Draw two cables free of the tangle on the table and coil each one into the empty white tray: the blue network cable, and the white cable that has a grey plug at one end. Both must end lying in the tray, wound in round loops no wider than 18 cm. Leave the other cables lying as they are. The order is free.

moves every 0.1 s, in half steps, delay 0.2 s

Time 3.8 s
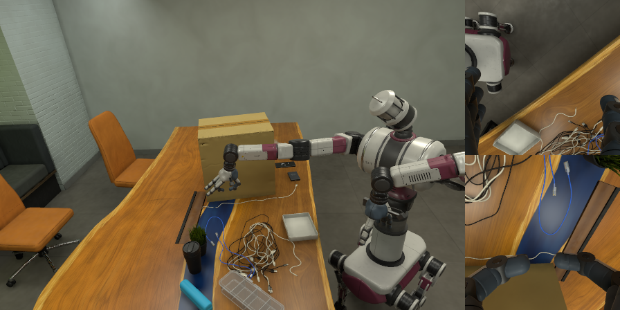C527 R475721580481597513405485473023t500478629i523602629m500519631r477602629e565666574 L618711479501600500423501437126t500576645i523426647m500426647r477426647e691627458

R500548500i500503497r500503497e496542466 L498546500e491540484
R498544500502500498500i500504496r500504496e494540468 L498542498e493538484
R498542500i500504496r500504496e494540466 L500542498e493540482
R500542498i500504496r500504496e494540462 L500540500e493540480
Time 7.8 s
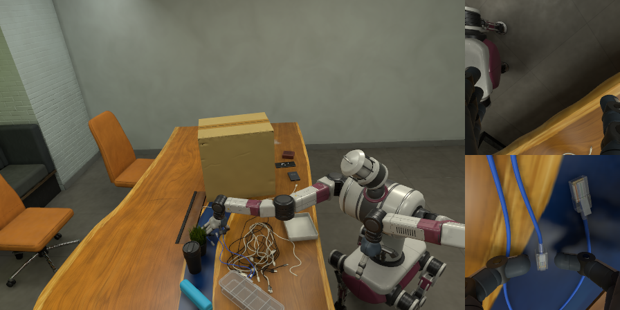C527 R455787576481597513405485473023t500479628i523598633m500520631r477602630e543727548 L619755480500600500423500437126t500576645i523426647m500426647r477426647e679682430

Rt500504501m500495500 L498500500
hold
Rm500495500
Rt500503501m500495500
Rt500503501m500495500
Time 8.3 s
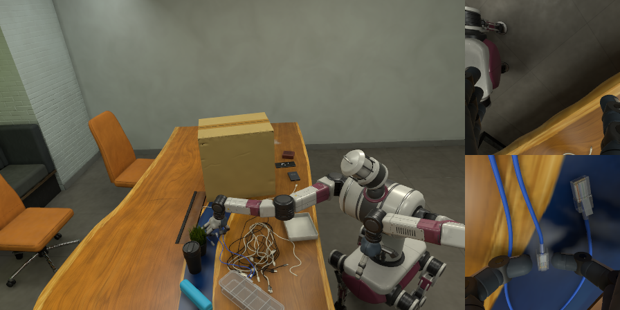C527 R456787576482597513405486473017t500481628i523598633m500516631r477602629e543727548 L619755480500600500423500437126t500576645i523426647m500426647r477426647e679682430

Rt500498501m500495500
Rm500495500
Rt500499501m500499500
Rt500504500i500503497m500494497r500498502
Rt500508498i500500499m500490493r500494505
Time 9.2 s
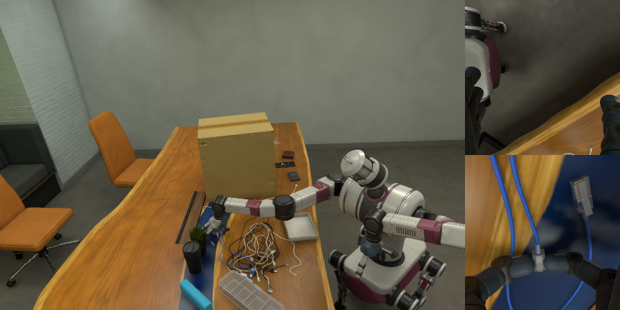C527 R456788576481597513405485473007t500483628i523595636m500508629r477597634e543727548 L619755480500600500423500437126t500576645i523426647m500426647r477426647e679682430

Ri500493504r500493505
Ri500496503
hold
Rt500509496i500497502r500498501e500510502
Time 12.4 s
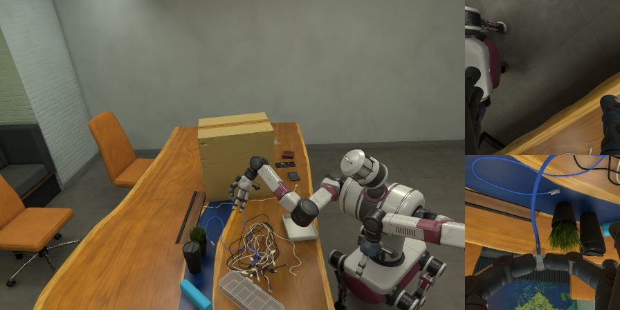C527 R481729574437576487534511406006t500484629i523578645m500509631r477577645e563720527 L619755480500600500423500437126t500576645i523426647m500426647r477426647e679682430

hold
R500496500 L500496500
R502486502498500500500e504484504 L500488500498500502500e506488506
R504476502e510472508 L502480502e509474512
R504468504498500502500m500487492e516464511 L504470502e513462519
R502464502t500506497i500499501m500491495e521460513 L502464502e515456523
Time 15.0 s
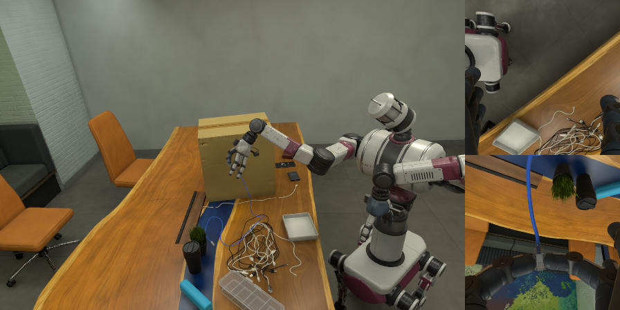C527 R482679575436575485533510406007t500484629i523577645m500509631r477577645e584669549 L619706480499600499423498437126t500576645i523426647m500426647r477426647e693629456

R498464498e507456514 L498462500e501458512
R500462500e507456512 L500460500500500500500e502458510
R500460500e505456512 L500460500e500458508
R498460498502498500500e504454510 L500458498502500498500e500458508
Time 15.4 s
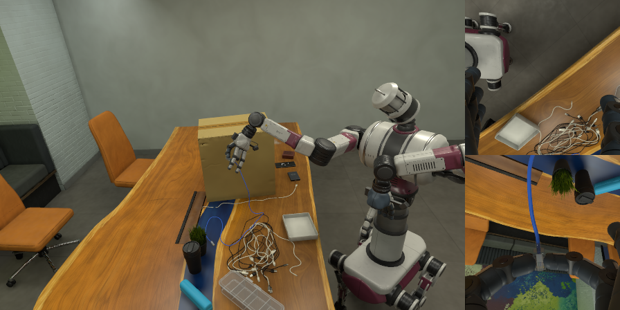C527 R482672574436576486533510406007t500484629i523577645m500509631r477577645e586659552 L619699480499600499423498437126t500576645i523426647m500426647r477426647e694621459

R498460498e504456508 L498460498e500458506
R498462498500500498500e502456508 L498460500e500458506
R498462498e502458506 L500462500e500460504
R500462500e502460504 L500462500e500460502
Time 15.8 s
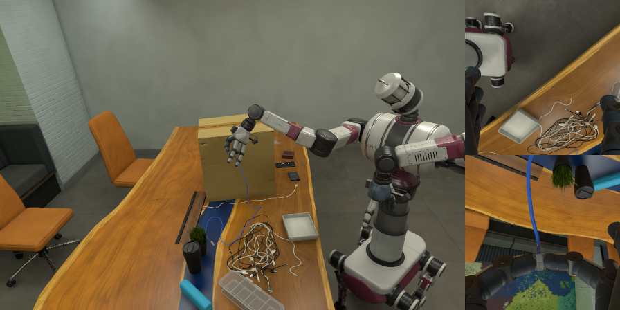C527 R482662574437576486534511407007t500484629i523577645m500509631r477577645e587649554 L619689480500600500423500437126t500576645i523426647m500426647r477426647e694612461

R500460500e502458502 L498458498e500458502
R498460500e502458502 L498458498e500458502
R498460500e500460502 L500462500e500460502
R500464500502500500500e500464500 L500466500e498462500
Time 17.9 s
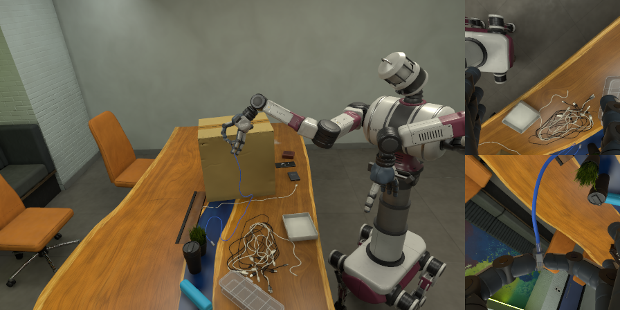C527 R481649579427567487558552437007t500484629i523577645m500509631r477577645e589638553 L619673479500600500423500437126t500576645i523426647m500426647r477426647e693592461

R482482509575438532500t500509495m500486492e481542519
R480470503581442530500m500486491e473534527
R478462497583444528500e475526527
R480464493581444528500e475524529
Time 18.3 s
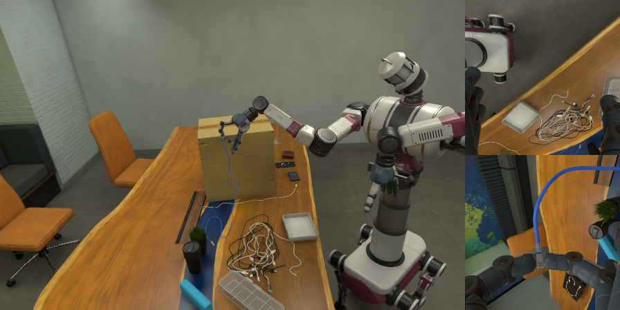C527 R477646582419556483556583504006t500484629i523578645m500509631r477577645e586649555 L619673480500600500423500437126t500576645i523426647m500426647r477426647e693592461

R484470493581444528500e483512519
R492482496583446524500e494502508
R498492496585448522500e498500502
R502498500585448522500e500508502
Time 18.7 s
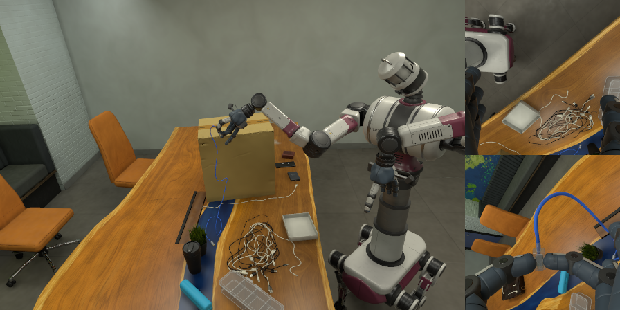C527 R473639580416551482525567570006t500484629i523578645m500509631r477577645e581654560 L619673480500600500423500437126t500576645i523426647m500426647r477426647e693592461

R502498502587448522500e500502500
R496494502587450522500e500498500
R490484498585452526500e494506508
R480460495585454532500e481510523
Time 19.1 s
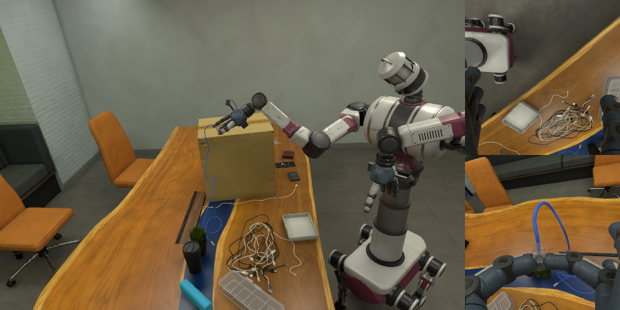C527 R473638580415550482485511598006t500484629i523578645m500509631r477577645e581654560 L619673480500600500423500437126t500576645i523426647m500426647r477426647e693592461

R472438495584456536500
R466414492574462536500
R464392492558470537500
R464372492532484536500
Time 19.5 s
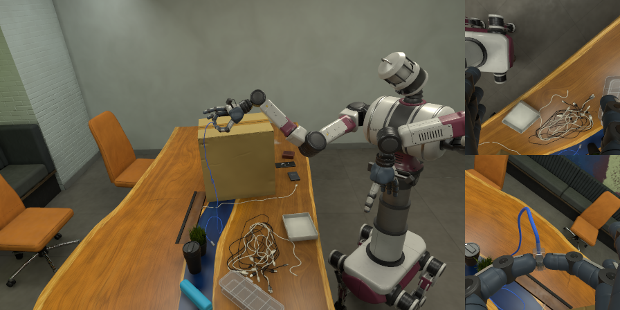C527 R469630579411543482462454580006t500484629i523578645m500509631r477577645e578655565 L619673479500600500423500437126t500576645i523426647m500426647r477426647e693592461

R468358493506494536500
R474344495494498536500e491416516
R482336497492500536500e497402514
R492330498492500536500e503394516
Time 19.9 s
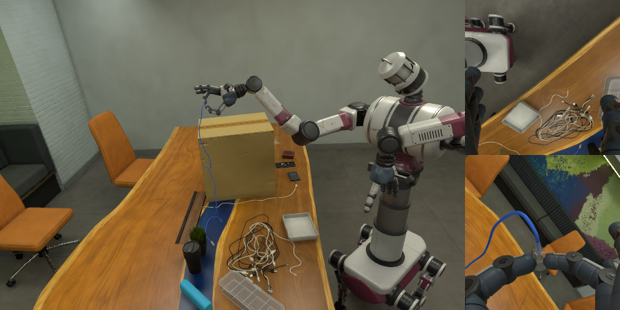C527 R462604578405525480468425558006t500484629i523578645m500509631r477577645e571645573 L619673479500600500423500437126t500576645i523426647m500426647r477426647e693592461

R502328500492500536500e509398522
R514330505492500536500e511406529
R524336507490500536500e519410527
R534340508490500536500e523416527
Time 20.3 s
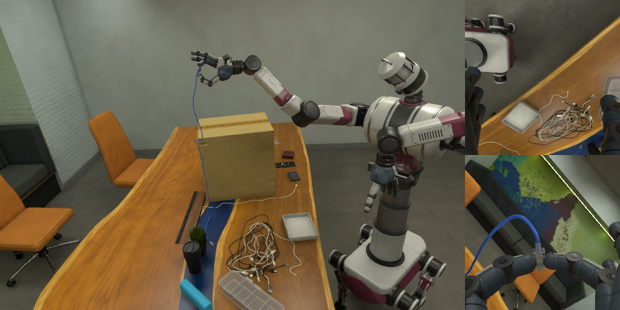C527 R459564577402497479489421561006t500484629i523578645m500509631r477577645e572623577 L619673479500600500423500437126t500576645i523426647m500426647r477426647e693592461

R542348508490500534500
R538378510493500528500
R528414509495498520500
R514456503497498512500
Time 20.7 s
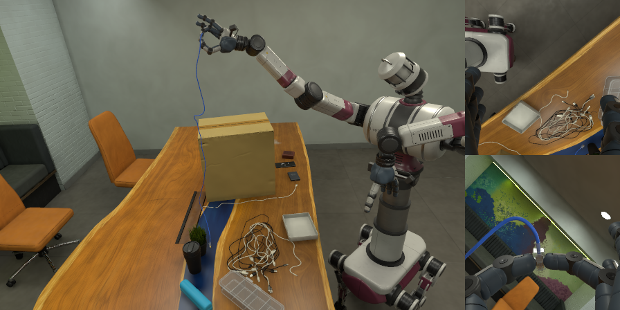C527 R467531579406473481508424565006t500484629i523578645m500509631r477577645e576605584 L619673479500600500423500437126t500576645i523426647m500426647r477426647e693592461

R504486500
R500498498t500508496m500488493
Rt500505497i500499500m500492496
Rm500493497
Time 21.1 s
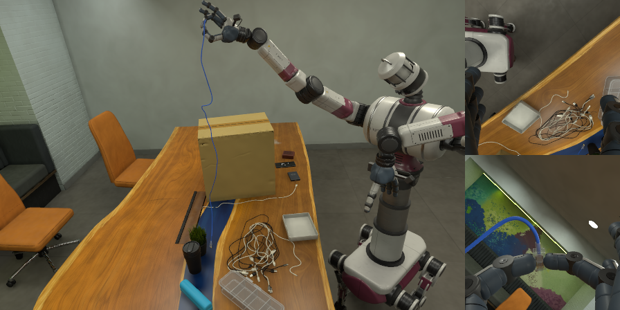C527 R469522580408466480513426566006t500484629i523578645m500509631r477577645e578599588 L619673479500600500423500437126t500576645i523426647m500426647r477426647e693592461

hold
R500500500m500493496
Ri500501500
hold
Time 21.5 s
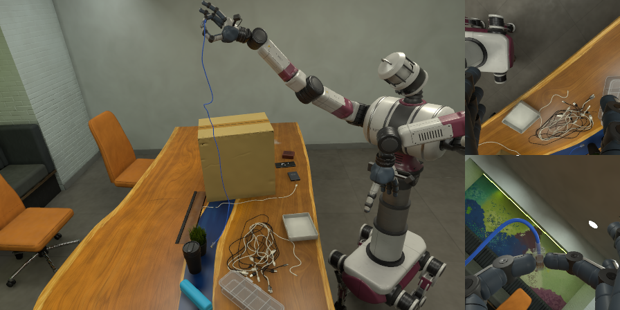C527 R469522580408466480513426566007t500484629i523577645m500509631r477577645e578599588 L619673480500600500423500437126t500576645i523426647m500426647r477426647e693592461

hold
hold
hold
R500500500480492495500
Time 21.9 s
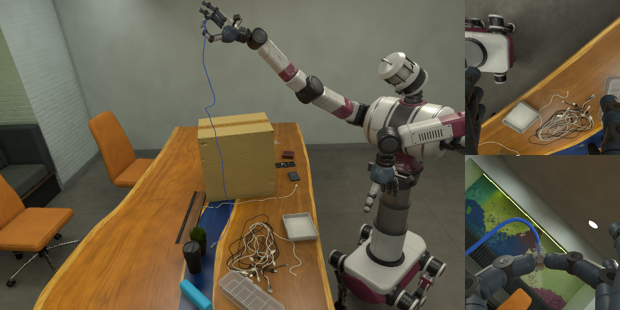C527 R469522580408466480513426566007t500484629i523578645m500509631r477577645e578599588 L619673480500600500423500437126t500576645i523426647m500426647r477426647e693592461

R502500498458484490500
R502500498435476485500
R500502496417470480500m500491494
R496508496407468476500t500506497m500490494
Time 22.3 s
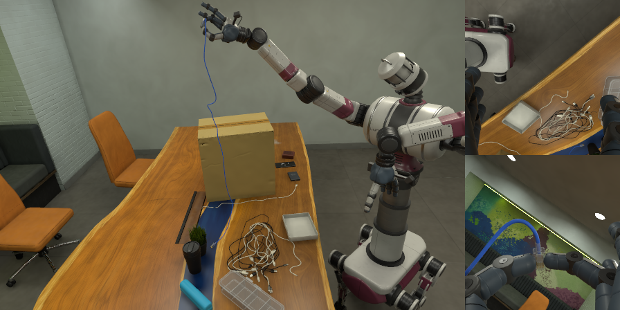C527 R470522580408466480504441581007t500484629i523578645m500509631r477577645e578599587 L619673480500600500423500437126t500576645i523426647m500426647r477426647e693592461

R494514498405468474500t500507496m500488493
R492522498407468474500t500509496m500487493
R490530500407468472500t500509495m500486491
R486542495405470470500t500510495m500485491
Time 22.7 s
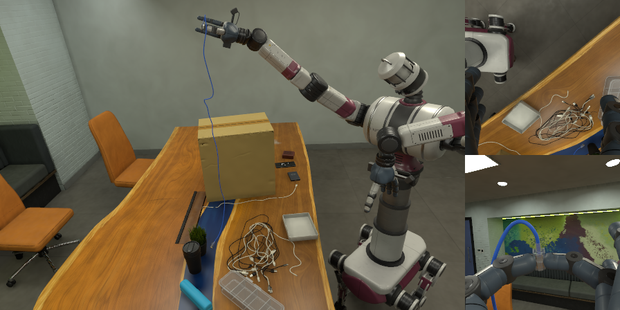C527 R469524579407468481477507597006t500484629i523578645m500509631r477577645e581596585 L619673480500600500423500437126t500576645i523426647m500426647r477426647e693592461

R484550495405474470500
R482558495405478468500
R482562497406478466500
R484562497406478466500
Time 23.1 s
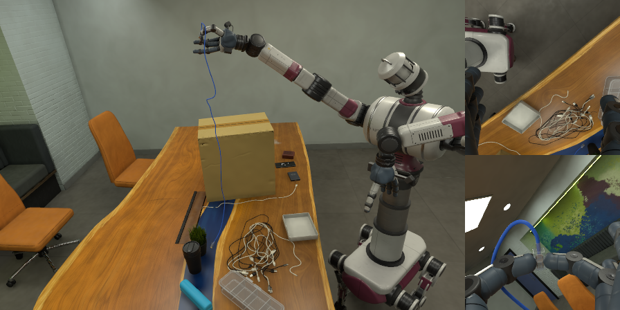C527 R465534579405474481468572562006t500485629i523578645m500509631r477577645e584595581 L619673480500600500423500437126t500576645i523426647m500426647r477426647e693592461

R486560497406478466500
R486556497405480468500
R488546497405482470500
R492536498403484471500
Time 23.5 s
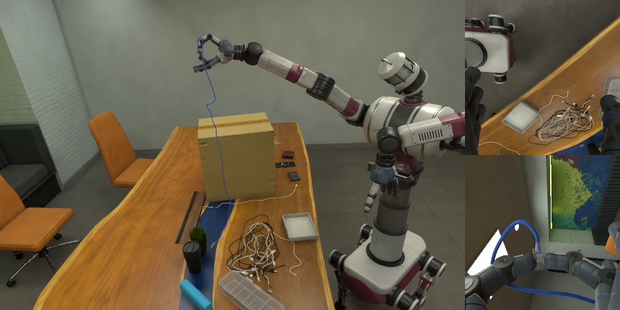C527 R462547578403483481484599494006t500485629i523578645m500509631r477577645e587594578 L619673480500600500423500437126t500576645i523426647m500426647r477426647e693592461

R496524498403486473500
R500512500401486473500
R502504502401486473500
R502498502401486473500
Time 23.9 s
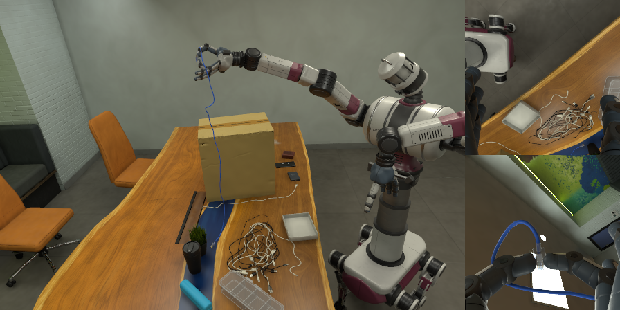C527 R460554577403487480503577436006t500485629i523578645m500509631r477577645e590591578 L619673480500600500423500437126t500576645i523426647m500426647r477426647e693592461

R502492502401486475500
R504484502401486479500
R506478502401484481500
R508470502401484481500
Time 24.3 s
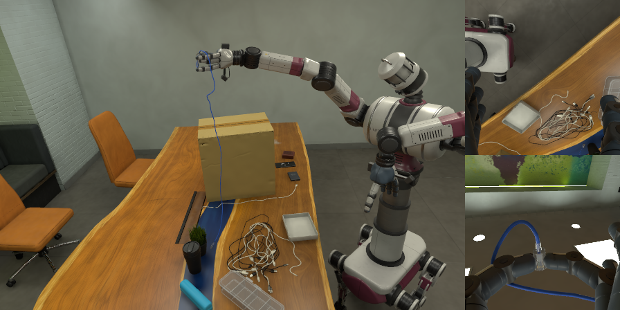C527 R460553577403488479521502402006t500485629i523578645m500509631r477577645e592585584 L619673480500600500423500437126t500576645i523426647m500426647r477426647e693592461

R508466502401484481500
R508466502401484481500
R506470502401484481500
R504478502401484479500
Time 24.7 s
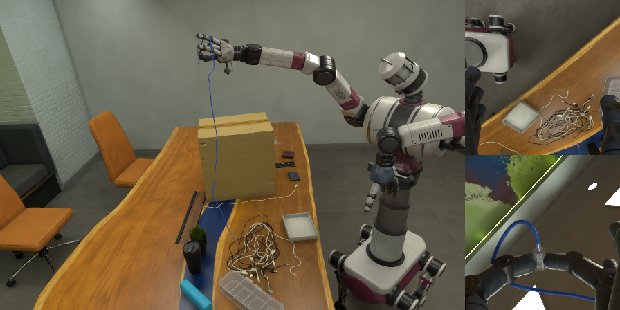C527 R462548578404484478527441424006t500485629i523578645m500509631r477577645e594580591 L619673480500600500423500437126t500576645i523426647m500426647r477426647e693592461

R504488500401482479500
R502496500401482477500
R502498500401482475500e501492522
R498500500403480475500e498500506
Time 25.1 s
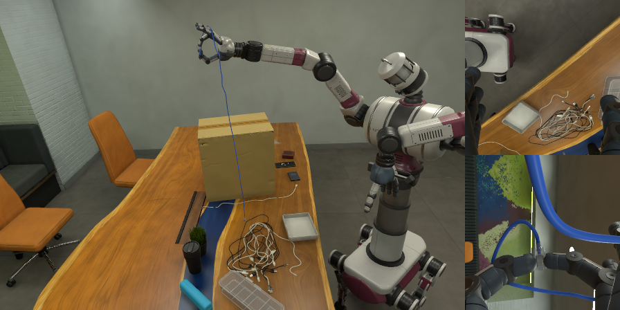C527 R463543578404481479522403488006t500485629i523578645m500509631r477577645e594578597 L619673480500600500423500437126t500576645i523426647m500426647r477426647e693592461

R496504498401480475500
R494520498401482473500
R492538500401486471500e499494532
R490552498403488469500e498494534
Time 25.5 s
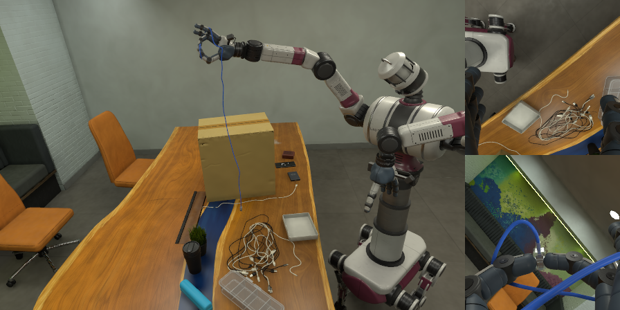C527 R463544578404483479500424565006t500485629i523578645m500509631r477577645e594577599 L619673479500600500423500437126t500576645i523426647m500426647r477426647e693592461

R490562500406488466500e499496516
R490568496406488466500e500498506
R492566494406490466500e498500508
R492562498403492467500e498500506
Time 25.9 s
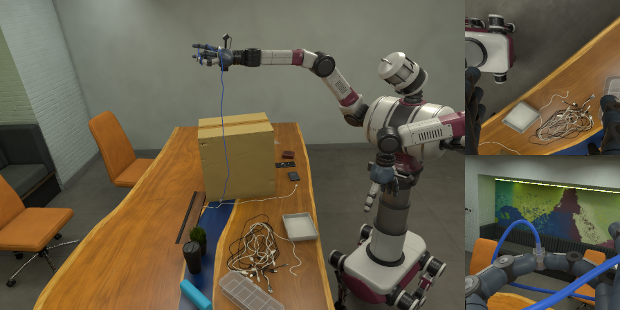C527 R460555578402490480481489598006t500485629i523578645m500509631r477577645e594576604 L619673480500600500423500437126t500576645i523426647m500426647r477426647e693592461

R494552502403494469500e500498504
R496542500401496471500e500498506
R498530498401498471500e498500508
R500518500401500471500e498500508
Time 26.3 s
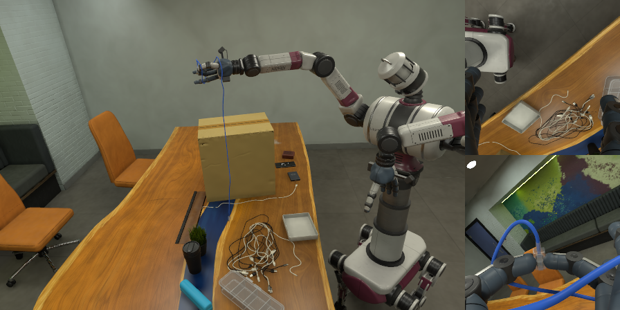C527 R459568577402497479482560578006t500485629i523578645m500509631r477577645e594576604 L619673480500600500423500437126t500576645i523426647m500426647r477426647e693592461

R500510502399500471500e500500508
R502500502399500473500e500500510
R502494500401500477500
R502490498401500479500
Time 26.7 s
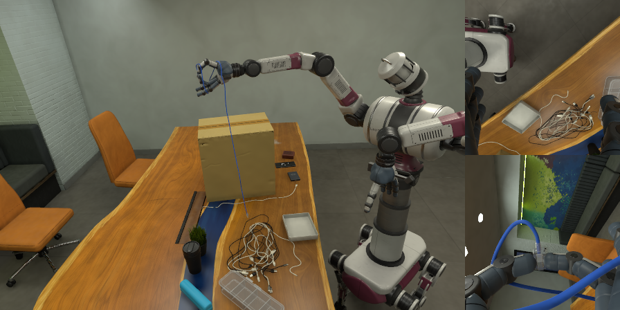C527 R459571577402501479498599516006t500485629i523578645m500509631r477577645e593576606 L619673480500600500423500437126t500576645i523426647m500426647r477426647e693592461

R500486500401500479500
R500482502399498479500
R502482500399498479500
R502480500401498479500e495500522
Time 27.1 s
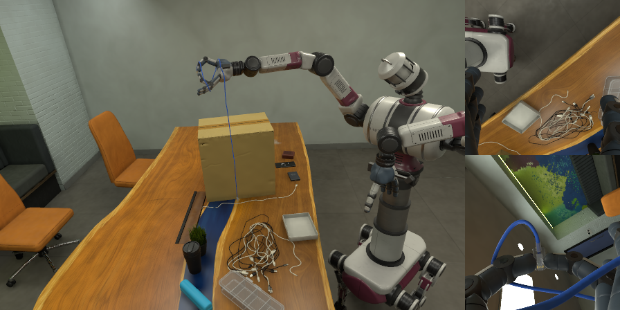C527 R459569577402500479512583445006t500485629i523578645m500509631r477577645e593576607 L619673479500600500423500437126t500576645i523426647m500426647r477426647e693592461

R500484500401498479500e481508555
R500488502397498477500e468520581
R500490504405496480500e462532580
R500490500427496485500e456542574
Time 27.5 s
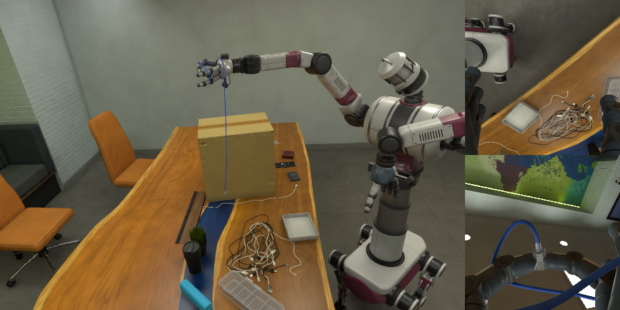C527 R459565577402497478520522405006t500485629i523578645m500509631r477577645e592577612 L619673479500600500423500437126t500576645i523426647m500426647r477426647e693592461

R502492496446496489500e451554566
R502492496458498492500e448564552
R500492498460498494500e448572536
R500492500460498494500t500508496i500499500m500488493e449574522
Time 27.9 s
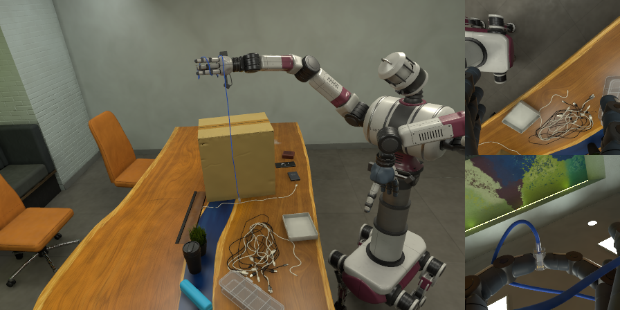C527 R459564577402497478522471407006t500485629i523578645m500509631r477577645e583585628 L619673479500600500423500437126t500576645i523426647m500426647r477426647e693592461

R502492498460496494500e452576508
R502490498460496494500t500509495m500486492e456574494
R502492500462498494500t500510494i500501500m500484490e463568482
R500494502476500497500e477542485
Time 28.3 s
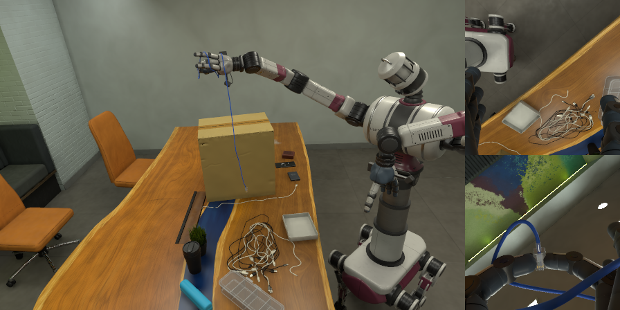C527 R459563577402496479520448417006t500485629i523577645m500509631r477577645e572601633 L619673480500600500423500437126t500576645i523426647m500426647r477426647e693592461

hold
Rt500509495m500486492
R504498498t500506497i500499500m500490495
Rt500505497m500492495
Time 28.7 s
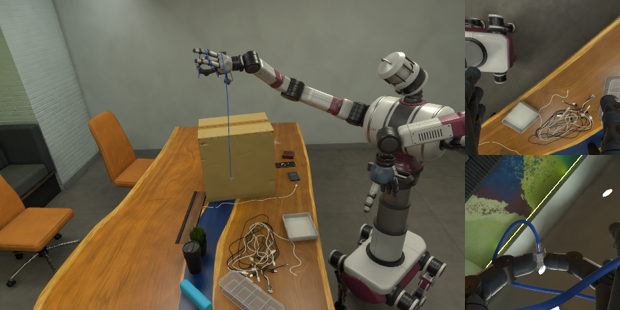C527 R459562577402495479519433428006t500485629i523578645m500509631r477577645e567610631 L619673480500600500423500437126t500576645i523426647m500426647r477426647e693592461

R500500500498500500500
Ri500501500
Rt500504498i500504499m500493496r500503499
Ri500506498r500505498
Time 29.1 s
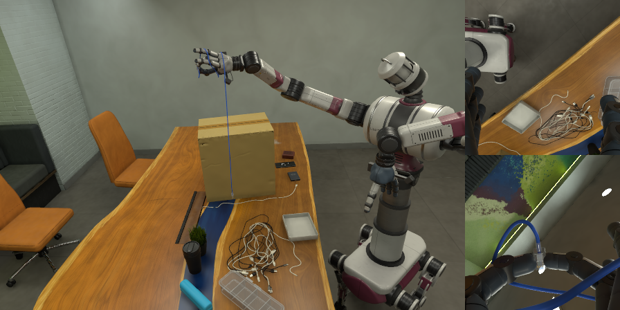C527 R459562577402494479519433428006t500485629i523577645m500509631r477577645e567610631 L619673479500600500423500437126t500576645i523426647m500426647r477426647e693592461

Ri500506497r500506497
hold
Ri500503498r500504498
hold
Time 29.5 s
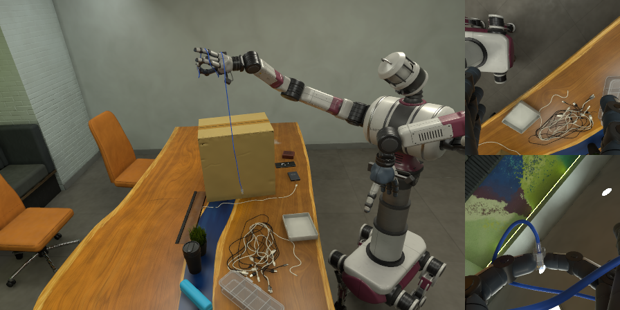C527 R459562577402494479519433428006t500485629i523582644m500509631r477581644e567610631 L619673479500600500423500437126t500576645i523426647m500426647r477426647e693592461

hold
hold
hold
hold
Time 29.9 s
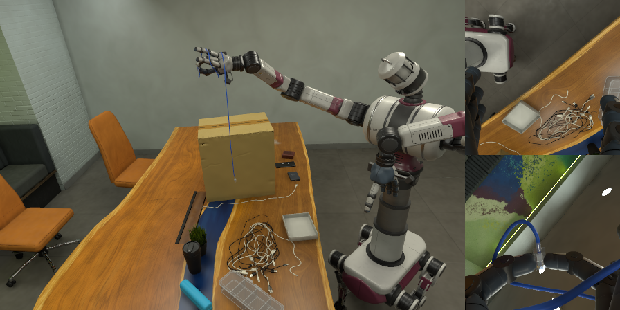C527 R459562577402494479519433428006t500485629i523584642m500509631r477584642e567610631 L619673479500600500423500437126t500576645i523426647m500426647r477426647e693592461

hold
hold
hold
hold
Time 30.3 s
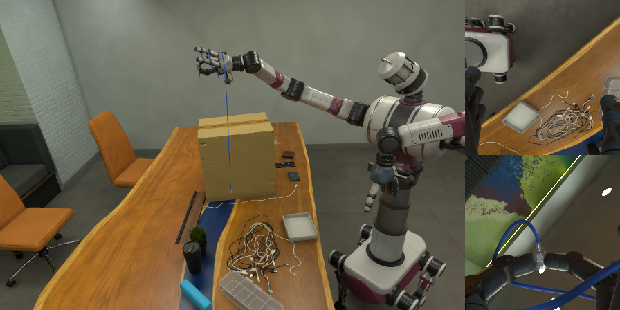C527 R459562577402494479519433428006t500485629i523585642m500509631r477584642e567610631 L619673479500600500423500437126t500576645i523426647m500426647r477426647e693592461

hold
hold
hold
hold
